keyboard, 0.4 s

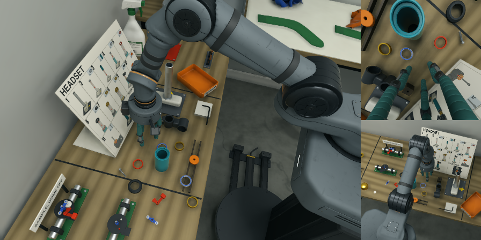R -59 752 469, -1 100 1, -43 0 -90, 53. Base. Camera 792, 7 81 59, 100 -8 0

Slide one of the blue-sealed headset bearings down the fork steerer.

> d15 r16 s7 e12
